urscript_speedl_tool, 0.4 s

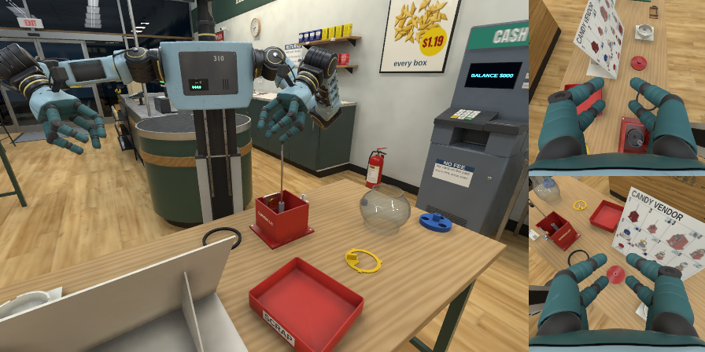R -382 134 536, 68 69 -25, -34 0 -94, 24, tips 19 -20 131, 19 20 131, -19 20 131, -19 -20 131. L 19 134 603, -56 69 -46, -64 -1 77, 33, tips 19 25 131, 19 -25 131, -19 -25 131, -19 25 131. Base. Camera 519, 0 38 92, 100 1 0

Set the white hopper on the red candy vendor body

speedl(in_tool([-0.003, 0.001, -0.002, 0.00, 0.00, 0.00]), a=5) # right
rq_move(200) # right
set_thumb([0.000, 0.000, 0.000]) # right
set_index([0.000, 0.000, 0.000]) # right
set_middle([0.000, 0.000, 0.000]) # right
set_ring([0.000, 0.000, 0.000]) # right
speedl(in_tool([0.002, 0.002, 0.002, 0.00, 0.00, 0.00]), a=5) # left
rq_move(179) # left
set_thumb([0.000, 0.000, 0.000]) # left
set_index([0.000, 0.000, 0.000]) # left
set_middle([0.000, 0.000, 0.000]) # left
set_ring([0.000, 0.000, 0.000]) # left
set_base([0.101, -0.248, 0.012])
